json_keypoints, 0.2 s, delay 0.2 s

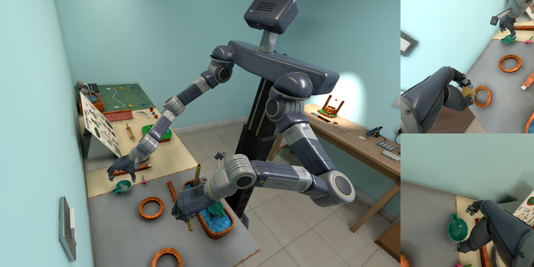R 614 -78 78, 0 0 -100, 88 -48 0, 82, tips 15 -2 124, 24 95 125, 6 95 125, -10 40 66, -21 39 59. L 484 299 247, 0 0 -100, -92 39 0, 16, tips 14 -30 124, 24 -60 126, 6 -62 125, -10 -43 56, -22 -42 51. Base. Camera 693 596 789, -48 -69 -55, -86 48 14
{"right": {"points": [613.2, -78.4, 198.3, 568.8, -53.5, 78.2, 658.3, -102.9, 78.4], "thumb": [14.8, -2.0, 124.3], "index": [23.8, 95.2, 125.0], "middle": [6.3, 95.2, 125.1], "ring": [-9.7, 40.4, 66.0], "little": [-21.5, 38.8, 59.2]}, "left": {"points": [484.2, 298.9, 367.2, 467.5, 305.9, 247.2, 500.6, 291.8, 247.2], "thumb": [14.4, -29.8, 124.3], "index": [24.1, -59.6, 126.0], "middle": [6.0, -62.0, 125.2], "ring": [-10.0, -43.0, 55.9], "little": [-21.8, -41.7, 51.0]}, "base": [0.0, 0.0, 0.000]}

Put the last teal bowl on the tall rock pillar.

{"right": {"points": [613.2, -80.8, 162.8, 567.6, -56.1, 43.1, 657.1, -105.5, 42.5], "thumb": [14.9, -1.3, 123.9], "index": [23.8, 95.4, 125.0], "middle": [6.3, 95.0, 124.8], "ring": [-9.7, 40.4, 66.1], "little": [-21.3, 38.8, 59.2]}, "left": {"points": [484.2, 299.0, 367.3, 474.2, 303.1, 247.3, 493.9, 294.7, 247.3], "thumb": [15.9, -41.3, 121.3], "index": [22.8, -52.2, 124.0], "middle": [5.8, -57.6, 123.6], "ring": [-9.9, -42.6, 55.9], "little": [-21.4, -41.6, 51.2]}, "base": [-0.2, 0.2, 0.000]}
